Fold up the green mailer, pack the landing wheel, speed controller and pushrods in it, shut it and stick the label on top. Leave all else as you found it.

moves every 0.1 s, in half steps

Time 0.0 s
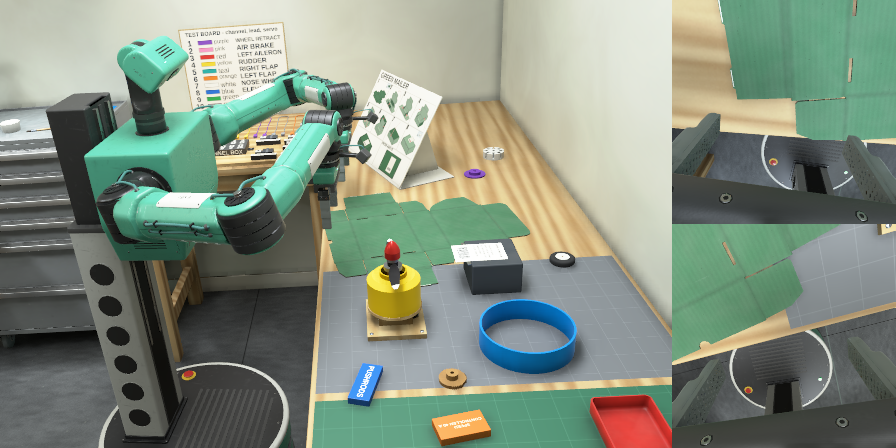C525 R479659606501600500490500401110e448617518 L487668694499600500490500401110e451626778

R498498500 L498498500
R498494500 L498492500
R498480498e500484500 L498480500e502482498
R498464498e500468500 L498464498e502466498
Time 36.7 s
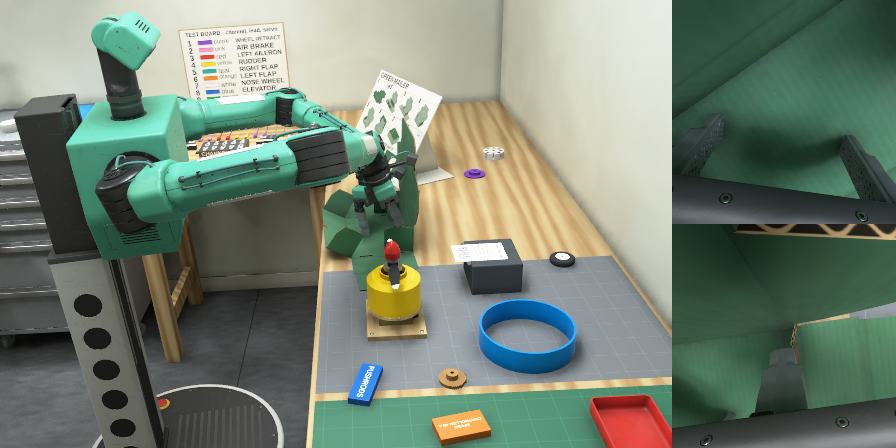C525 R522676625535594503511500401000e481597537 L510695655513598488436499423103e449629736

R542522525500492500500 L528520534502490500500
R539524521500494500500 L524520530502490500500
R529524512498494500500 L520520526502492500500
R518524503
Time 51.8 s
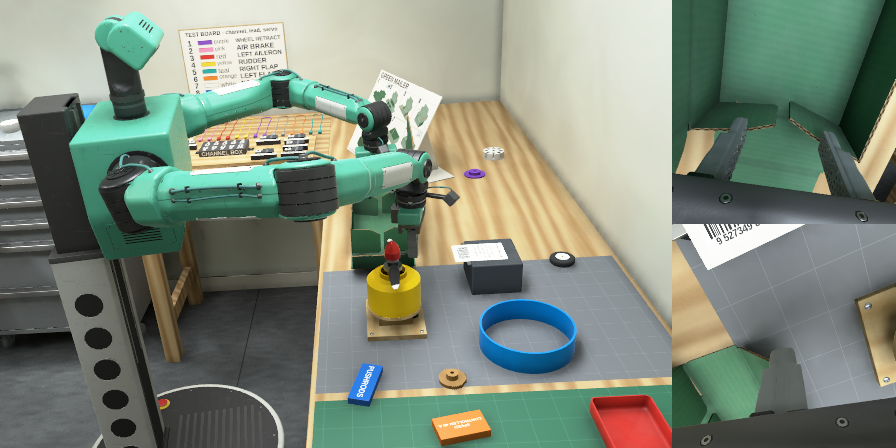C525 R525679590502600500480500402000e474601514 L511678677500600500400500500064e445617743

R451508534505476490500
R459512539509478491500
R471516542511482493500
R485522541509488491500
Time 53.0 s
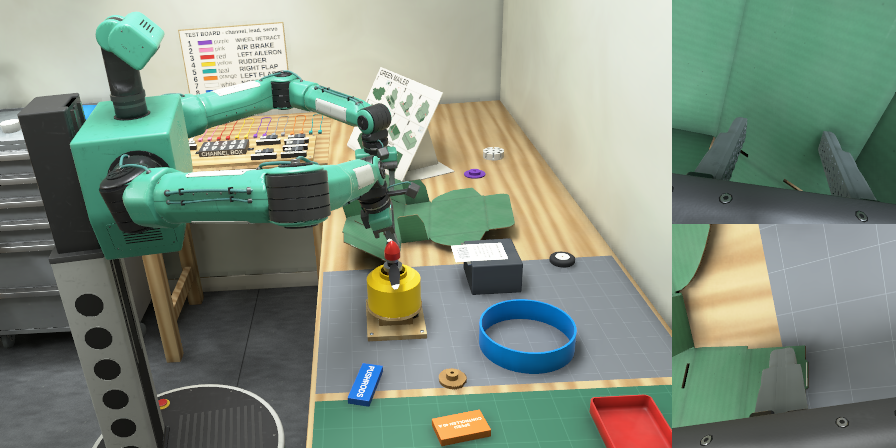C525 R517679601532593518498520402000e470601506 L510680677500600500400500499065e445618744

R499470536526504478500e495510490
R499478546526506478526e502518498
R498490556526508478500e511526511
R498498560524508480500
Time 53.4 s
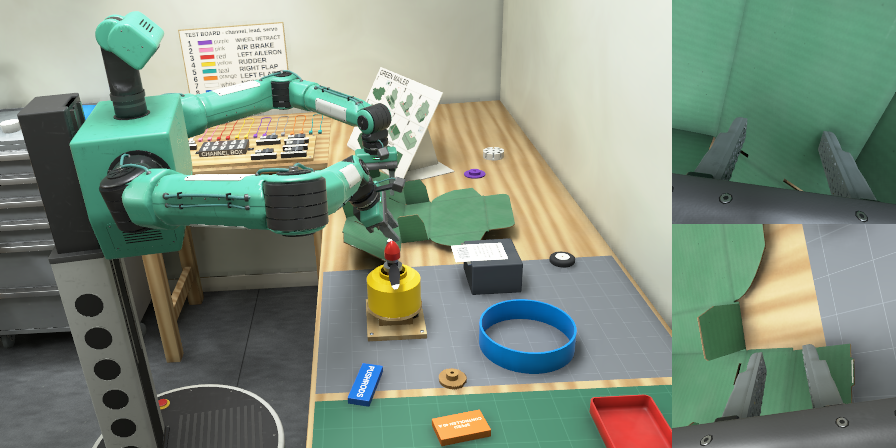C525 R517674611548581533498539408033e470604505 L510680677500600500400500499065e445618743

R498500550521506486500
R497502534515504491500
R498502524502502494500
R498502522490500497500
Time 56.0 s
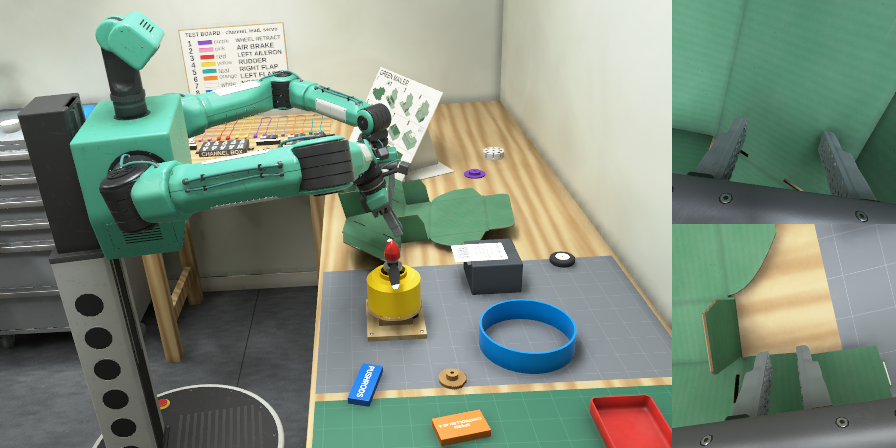C525 R521678621538592498494501400030e481599535 L510680677500600500400500499065e445618743

R523450518502506530500
R524460524502506530509
R524468532502506528500
R521476536502504528500
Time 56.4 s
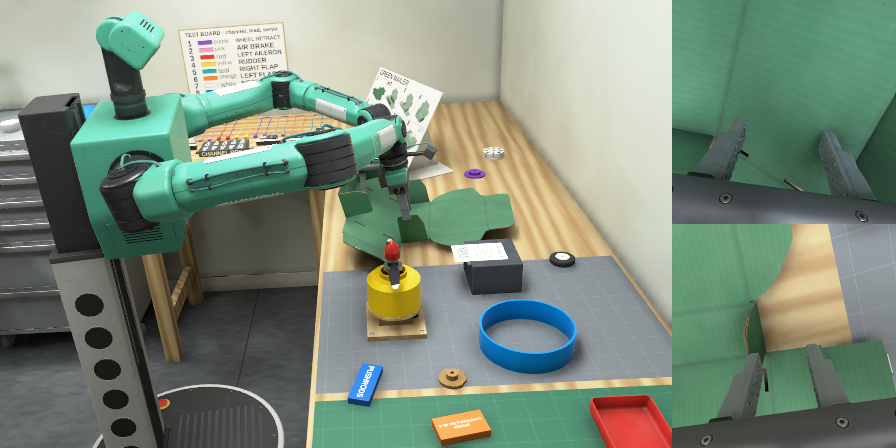C525 R526670627516599498490500401040e482599541 L510680677500600500400500499065e445618743

R517488541502504526500
R511498541502506522500
R504502528501504516500
R501500514501500508500
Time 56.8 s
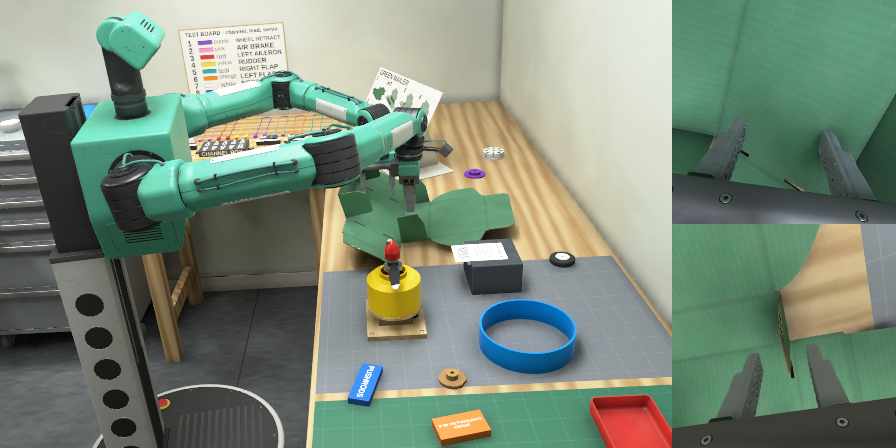C525 R529669635500600499487499401040e484603553 L510680677500600500400500499065e445618743

R500500504
hold
hold
hold
R498520498500502500490 L498498496498490500500
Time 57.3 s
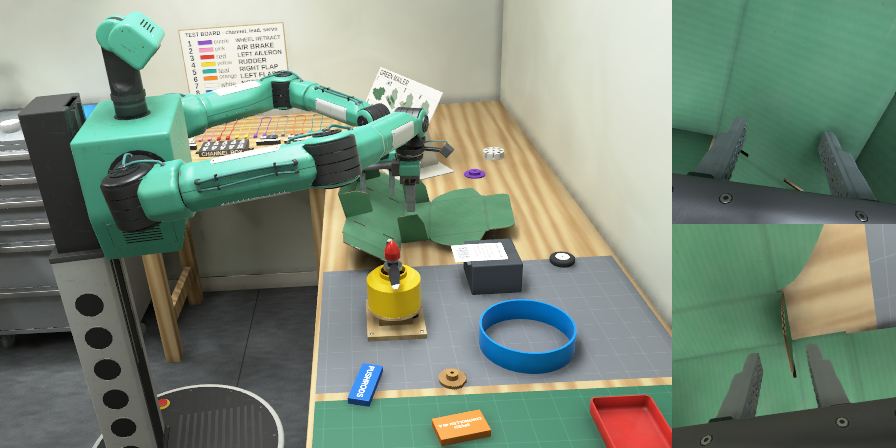C525 R529669635500600499487500401040e484604554 L510680677500600500400500499065e445618744

R498540498500502500478 L496498494496482498500
R498548498 L496496494494478498500
R498544498500500500480 L494496496494478498500
R498530498 L494496496494478498500
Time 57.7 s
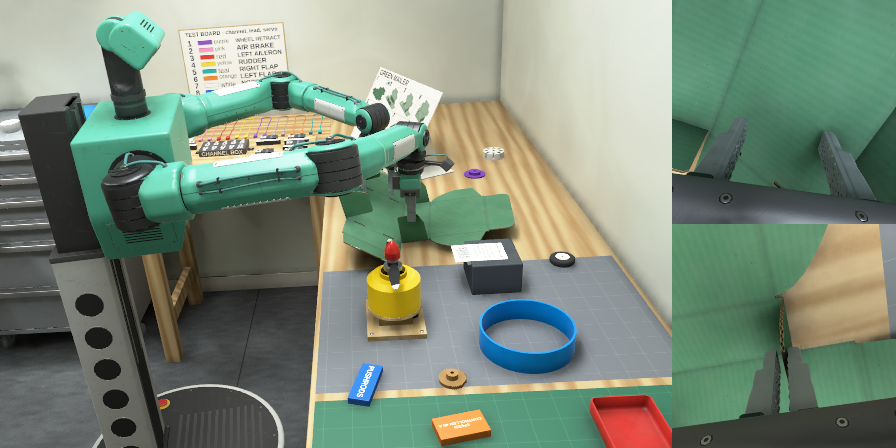C525 R529679635500600499486499401004e485609554 L510680676502600496401501484065e443619745

R496516500 L496496496494480498500
L496496496494480498500
R496514500 L496496494494478498500e498496504
R499514492502496500500 L495498486496480500500
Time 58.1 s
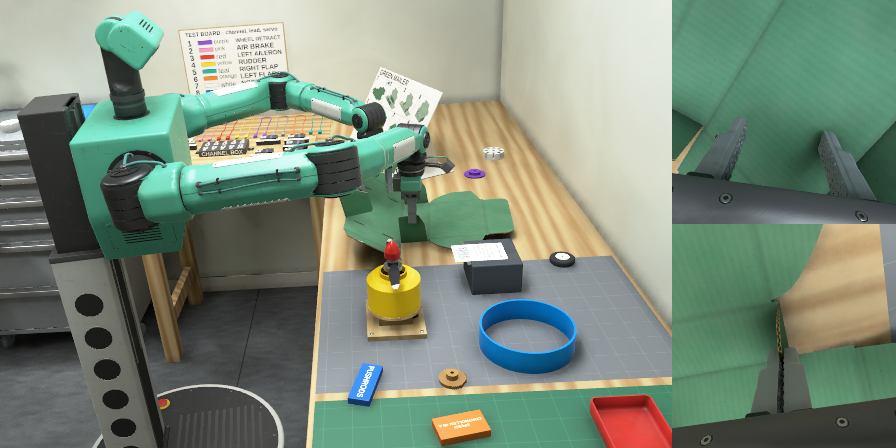C525 R530680635500600499487499401002e485609554 L509680675504600492405502468065e442619747

R503514486502492500500 L493498479496480500500
R509512487500486500500e500506500 L492498475496476498500
R517510493498480500500e501506516 L492498477498472498500
R526506506498476498500 L495498488498470500500
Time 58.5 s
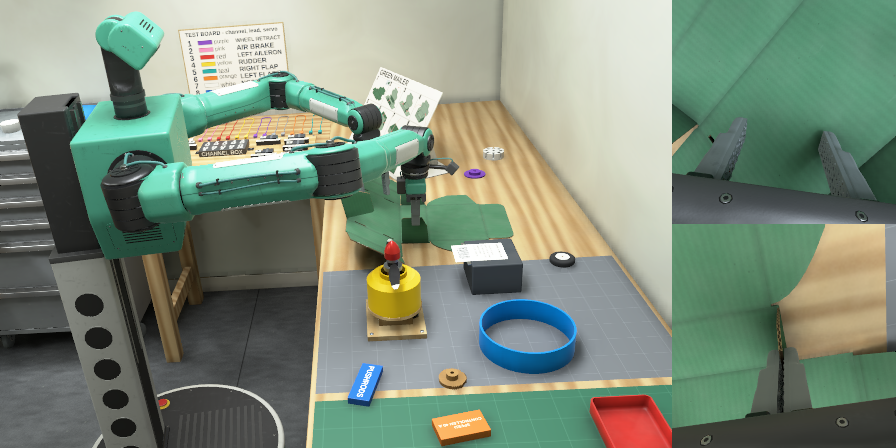C525 R532680633499600500497500400002e485610554 L508679671507599491413502451065e443619746

R531506518498476498500 L498498498496468500500
R534506531500476498500 L501498508496466498500
R533506539502478498500 L503500512498468498500
R528506534502482498500 L505500510498472498500
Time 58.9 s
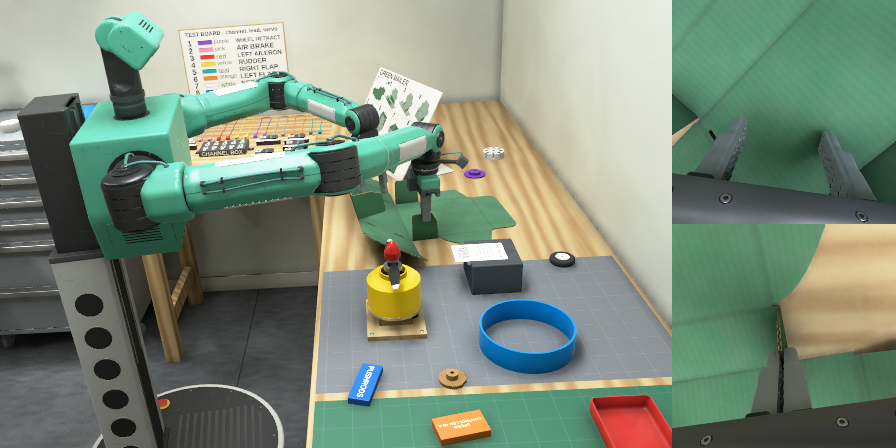C525 R539680639500600499514499401002e484612565 L508679672510599491428501430065e442619747

R520508526502486498500 L505498508498478498500
R511508515502492498500 L502498504498484498500
R506506506502496498514 L500498498498488498500
L500498496498490500500
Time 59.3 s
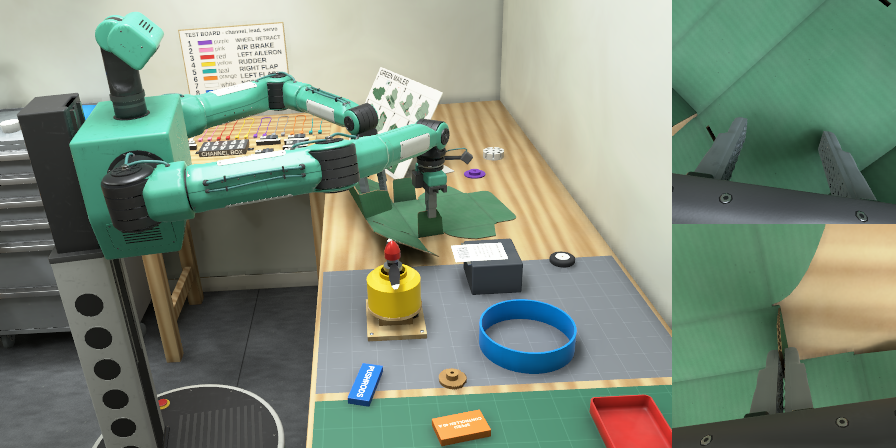C525 R542681643500600499521499402014e484614571 L509679673513599491439501421065e441620748

R500498500 L500500498498492500514
R496474500 L496500498498492498500
R496452500500500500500 L496502494498494498535
R506436500 L507512484500494498500
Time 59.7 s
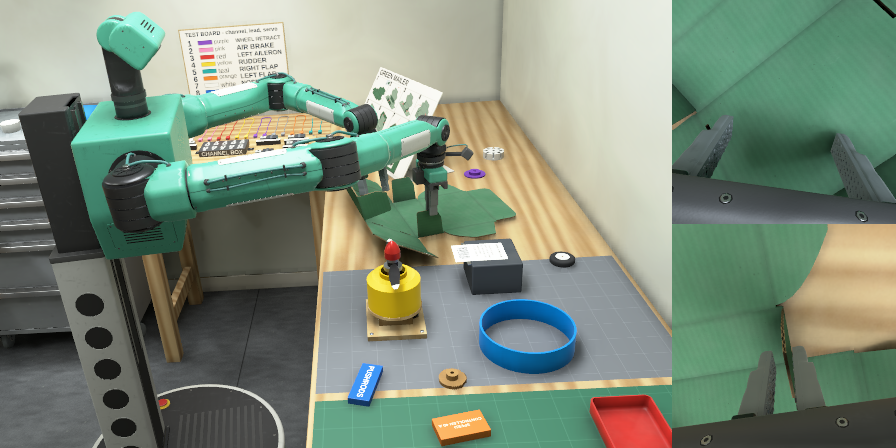C525 R543677644500600499521499402016e484612571 L509680673514599490444500417099e440620749

R518432501500500500484 L518522475500494500500
R538448505 L513530481e520512477
R552470508 L505534492e509512489
R541484509 L500534500
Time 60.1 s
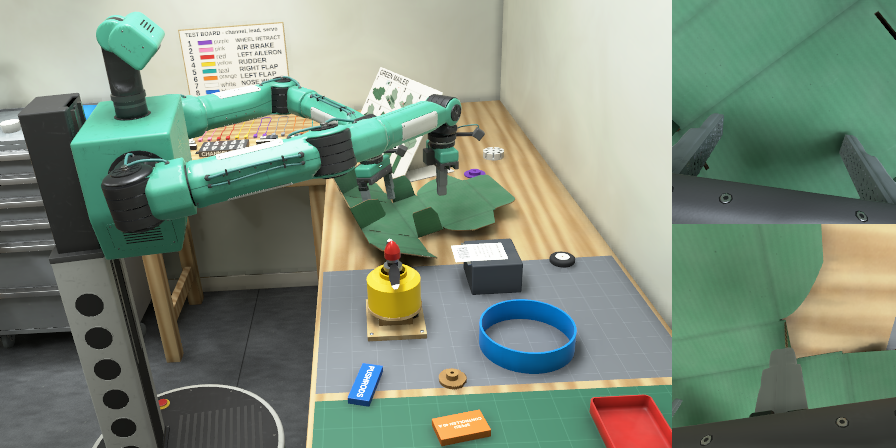C525 R551666645500600500521500402000e481609583 L512687669514599491446500416105e443623745

R520494503 L496536500
R504500496 L496532498
L498524496
R496498496 L498522498
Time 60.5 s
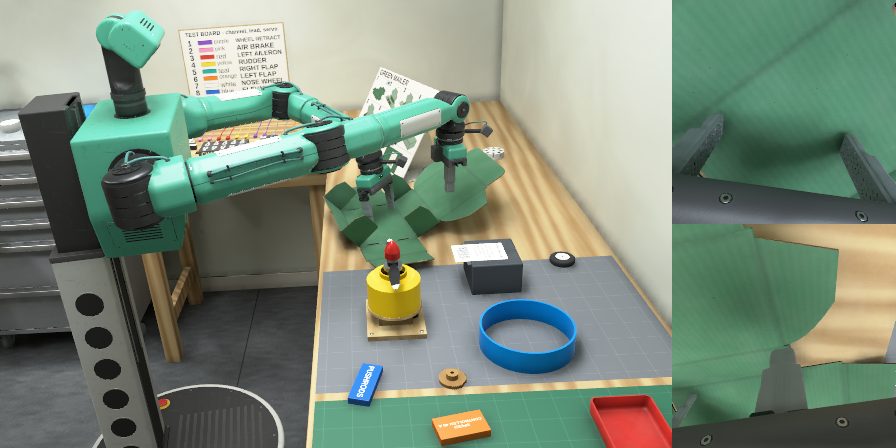C525 R555665646500600499521499402000e479610590 L512694670514599491446500416105e443626744

L498522500
L498518500
L498520500
hold
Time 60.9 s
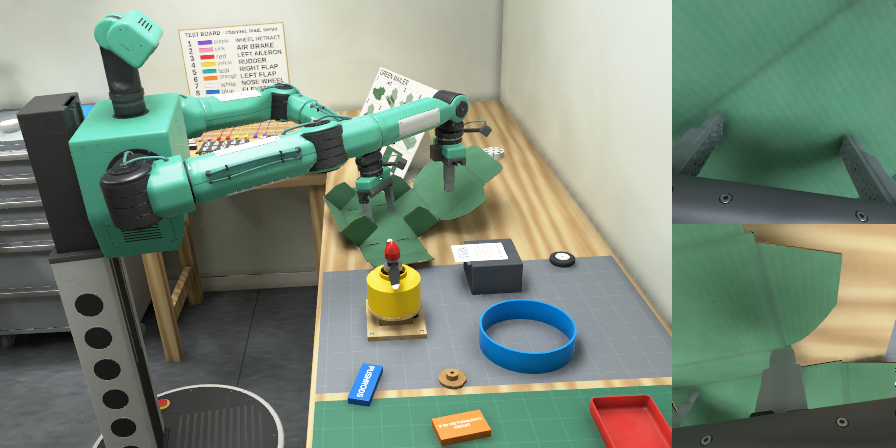C525 R554665646500600499521499402000e478611591 L512695669515598490446499416105e443627744

hold
hold
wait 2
R496500494
hold
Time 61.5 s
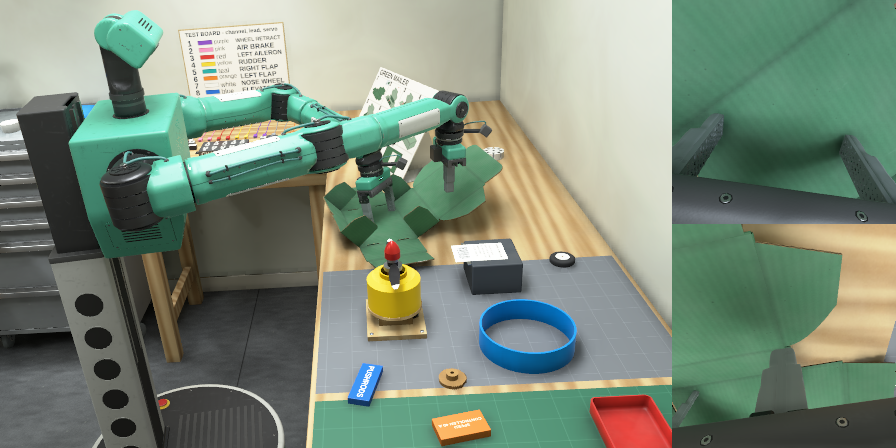C525 R554665646500600499521499402000e478611591 L512695669514598490446499416105e443627744

hold
hold
R482528497
R468556494
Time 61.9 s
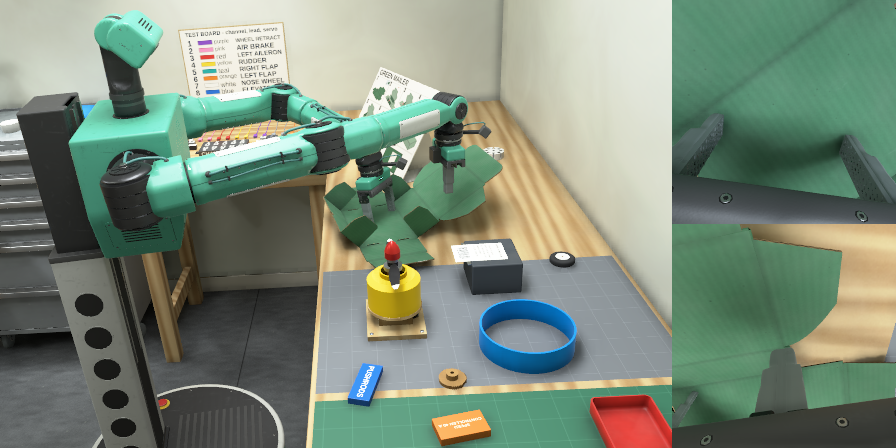C525 R553667646501600499521499402000e480611587 L512695669514598490446499416105e443627744

R473560490
R480548493
R476530494
R471510492502500496500
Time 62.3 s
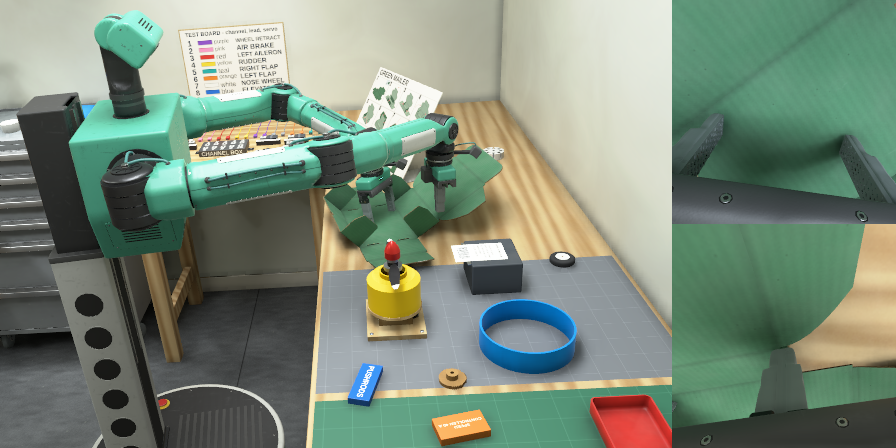C525 R547678644501600499521499402000e483614577 L512695669514598490446499416105e443627744

R461490489503500486500
R451476486506500474500
R439480485506500472500
R437490485506500474500
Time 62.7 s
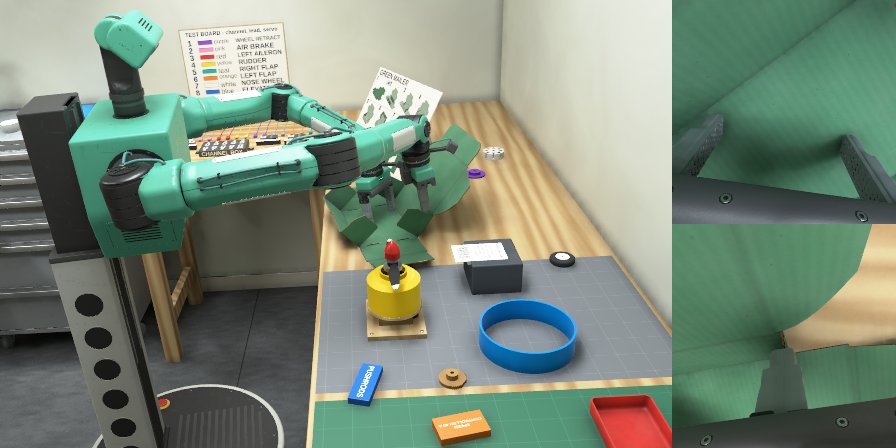C525 R537675642517598503521499402000e484606558 L512695669514599490446499416105e443627744

R443502488506500476500
R451508490505500480500e495478464
R464514493503500486500
R480516497501500492500
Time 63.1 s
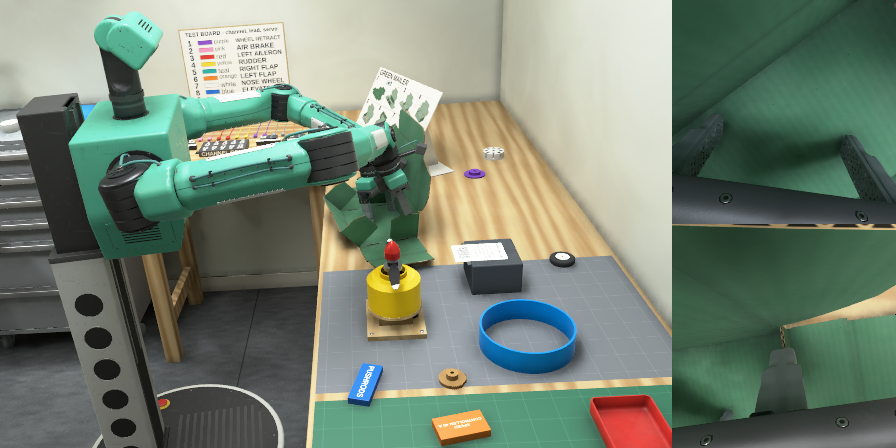C525 R526676639533594507521500402000e483601549 L512695669514598490446499416105e443628744

R490518497
R498518498 L494512502502502500496
R502518498 L474480504504512502500e491480513
L451444510506522504495
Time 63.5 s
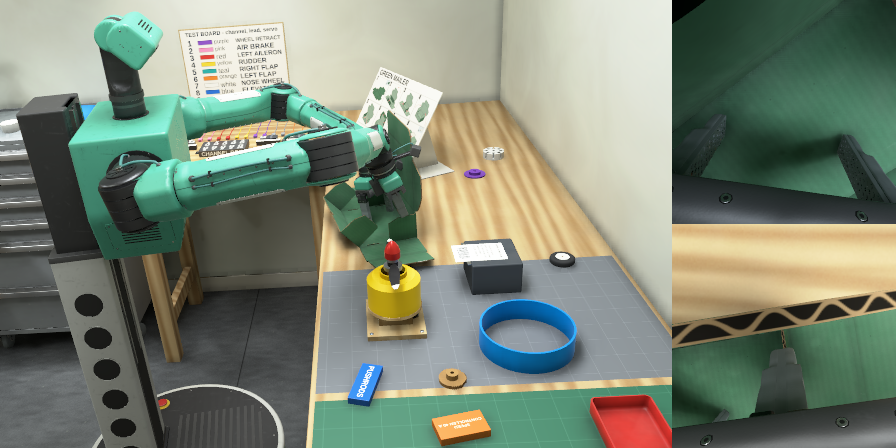C525 R525677639534594507521500402000e483601548 L509694670513599491443500418101e443626746

L449430510506530504500
L451446508506534504497
L456462505508536505500
L458470505508536507496
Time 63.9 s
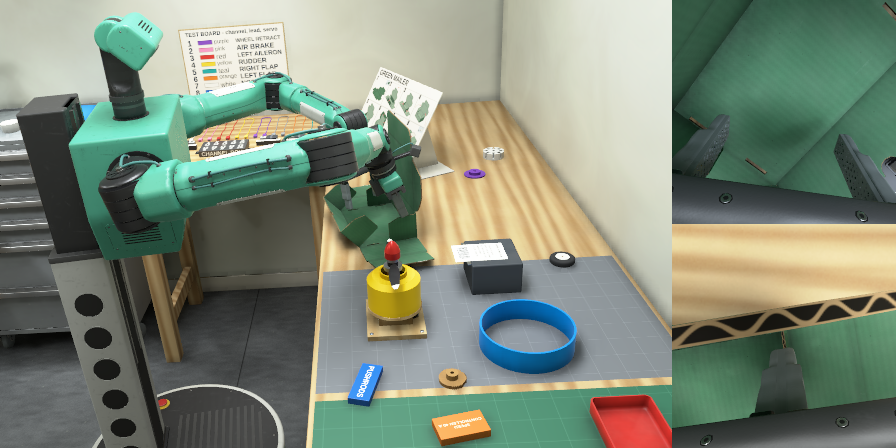C525 R525677639534594507521499402000e483601548 L498681672508599492424501435094e438620750

L460474503506536506500
L462476505506536504500
L461480513508536505500e489482509
L462484525508536505500e483482515
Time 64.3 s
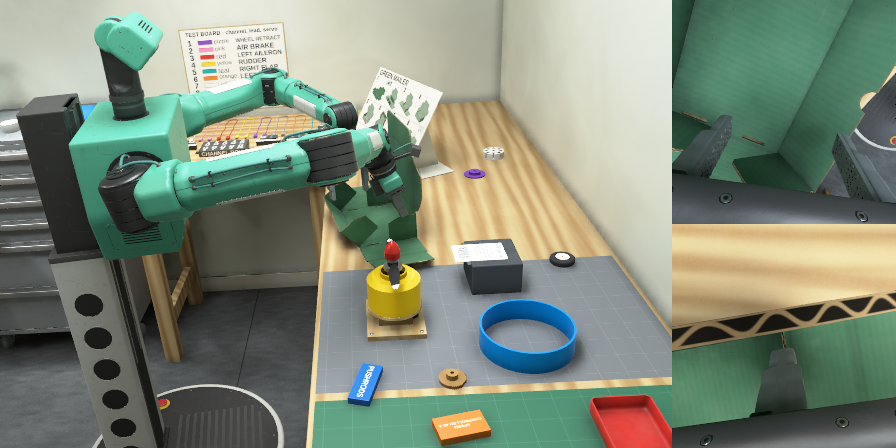C525 R525677639534594507521499402000e483601548 L490676674503600496409501459090e436616753

L467494546506530504500
L473504560506524502500
L482506551504518502500
L488504531502510502500
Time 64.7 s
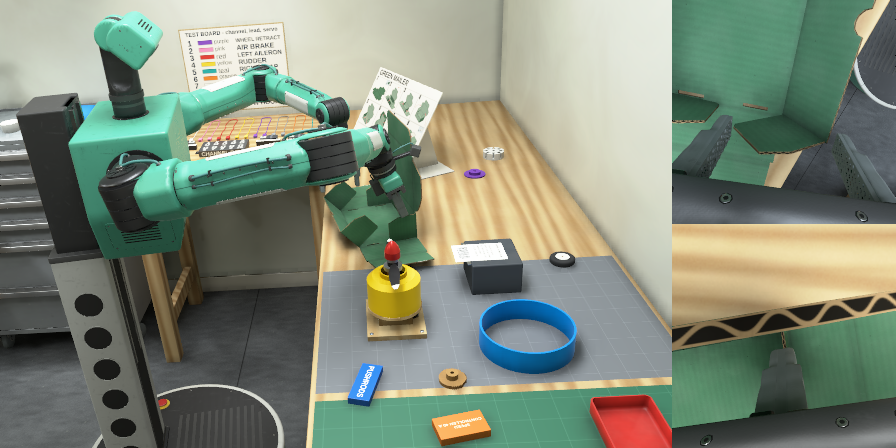C525 R525677639534594506521499402000e483601548 L484676685500600499403500478090e428616760

L495502514502504500500
hold
hold
L516498501502498502500
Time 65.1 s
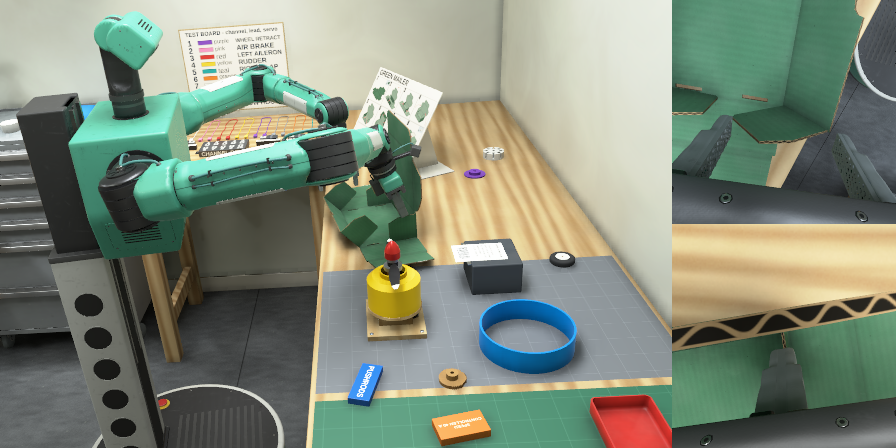C525 R525677639534594507521499402000e483600548 L483676687500600500402500479090e426616761

L530498506502498502497
L534500507
L534500507
L538498507500500500497
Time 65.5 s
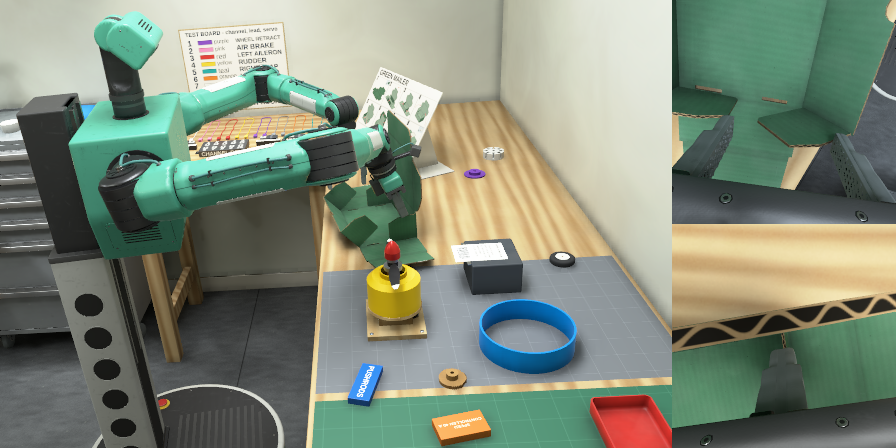C525 R525677639534594506521499402000e483600548 L490676689499600500402499479087e429616758

L542498507500500500493e519492483
L544502507e519496485
L540506507500500498495e517506485
L532512506e515504487
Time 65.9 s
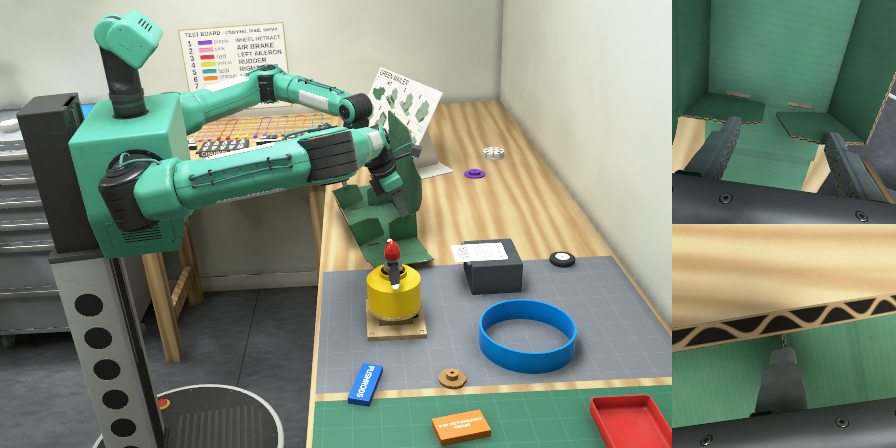C525 R525677639534594507521499402000e483601549 L499676690499600500402499479075e433615755

L522514506502500498497
L516516503
L508516501
L504520498
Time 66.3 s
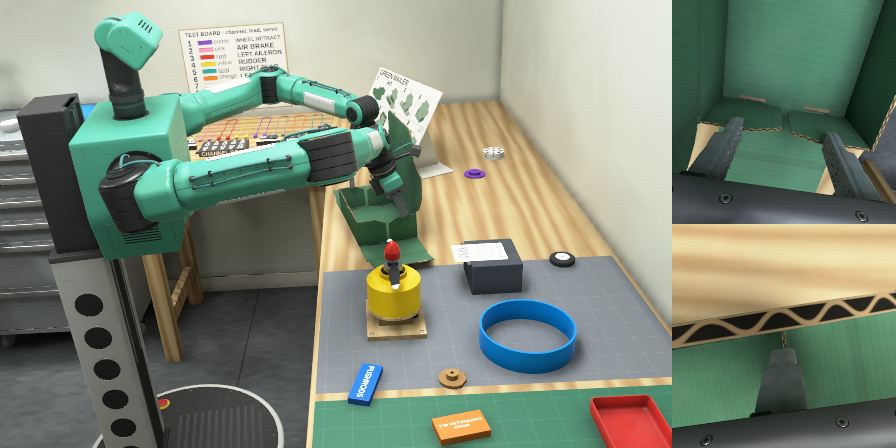C525 R525677639534594507521499402000e483601548 L503678691499600501402499479071e435616754

L500522498
L498522498
hold
hold
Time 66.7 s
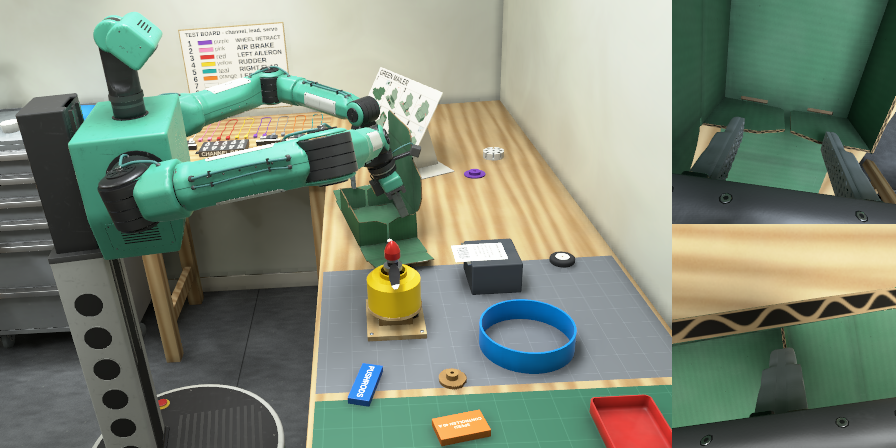C525 R525677639535594507521499402000e483601549 L503679691500600501402500479069e435616753

R502504498 L496520498
R500490496500500504500
R493468481497500516500
R487450461494502526500
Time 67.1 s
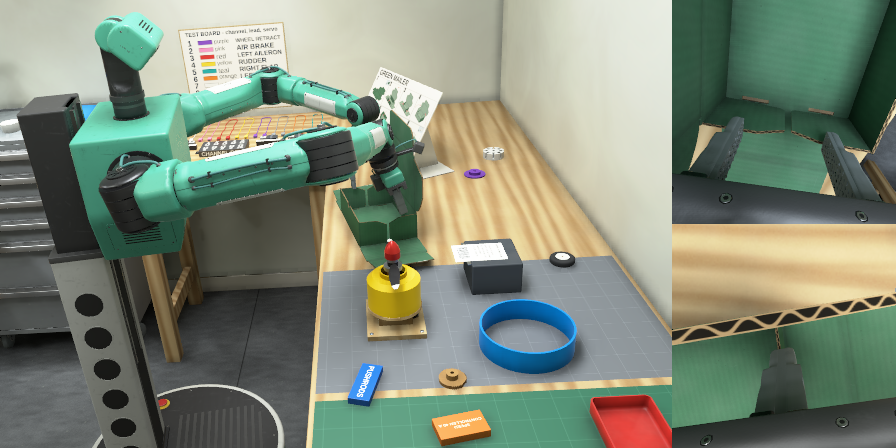C525 R524672636527596505521499402000e483600547 L504679691500600501402501479070e435616754

R491464433496502526500 L494520498498500502500
R497490412496500522500
R501502400497500520500
R501504402497500518500e487506435
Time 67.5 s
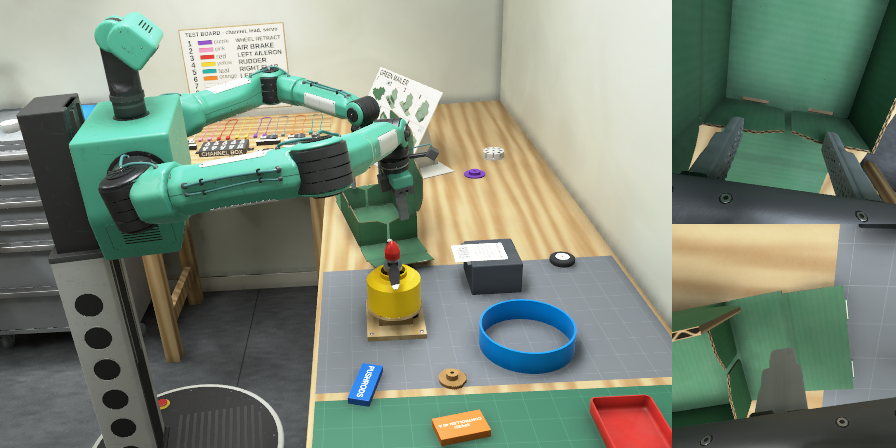C525 R523670617511599502520500402000e481600533 L504679691500600501402500479070e435616754

R501508404497500518500
R501514406495500516500
R506538418497500512500
R507560436498500506500
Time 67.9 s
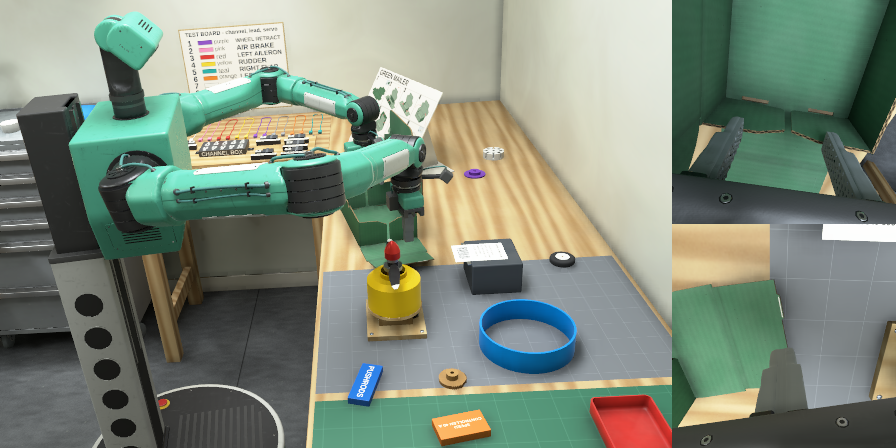C525 R524676598501600500520500402000e477603520 L504679691500600501402500479070e435616754

R505580460
R503584484e506538502
R500564494e506528506
R498532500500500500500e505518508
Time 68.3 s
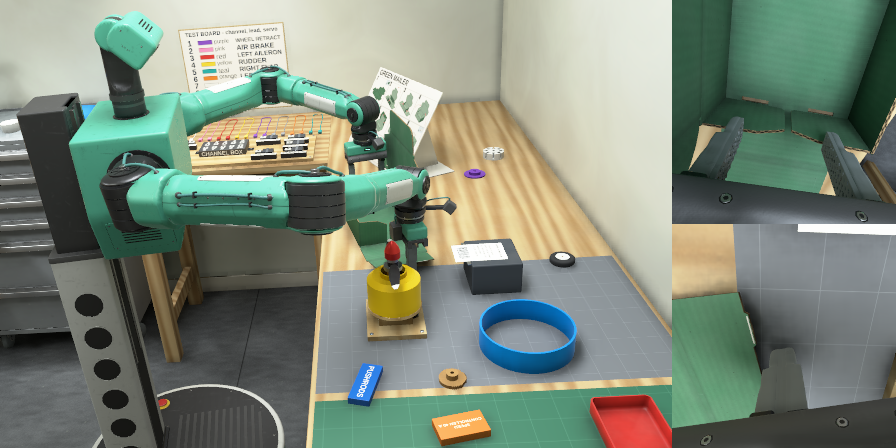C525 R525691594501600499520499402000e477610518 L504679691500600501402500479070e435616754

R498512502e504510506
Re502504504
hold
R500500500
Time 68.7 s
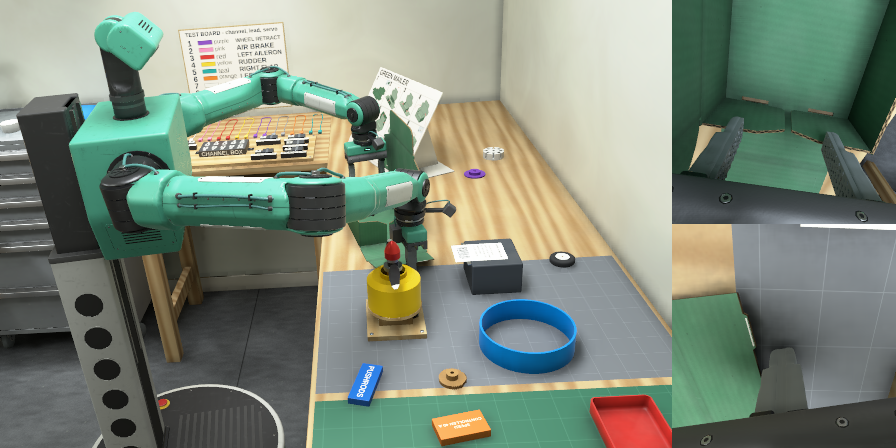C525 R525692594501600500520499402000e477611518 L504679691500600501402500479070e435616754

hold
hold
R500500502
R502500504
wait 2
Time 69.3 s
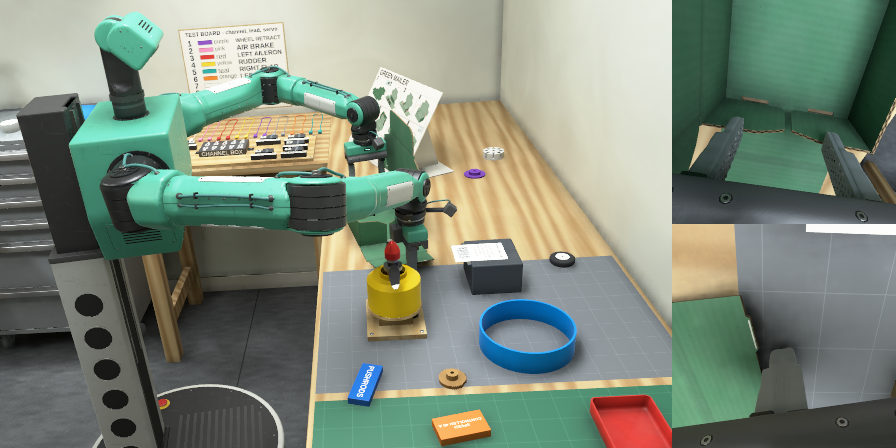C525 R525692595501600499520499402000e477611519 L504679691500600501402500479070e435616754

hold
R499500508
R499500516
R497498518
R497496514
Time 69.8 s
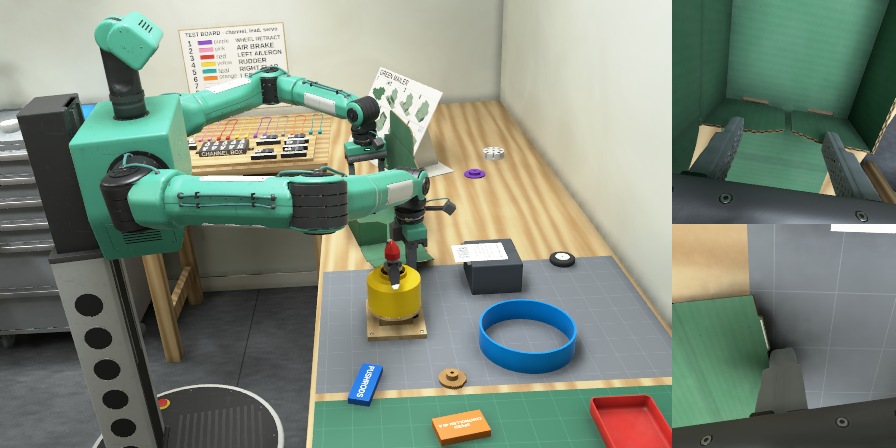C525 R525692597501600499520499402000e478611521 L504679691500600501402500479070e435616754

R497486510
R497476512
R497468516
R495466518
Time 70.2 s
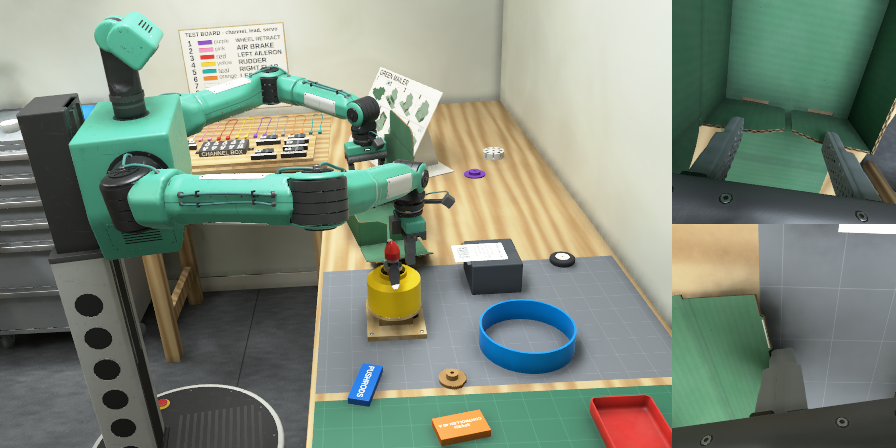C525 R525688599500600499520499402000e478609522 L504679691500600501402500479070e435616754

R497472516
R497482514
hold
hold
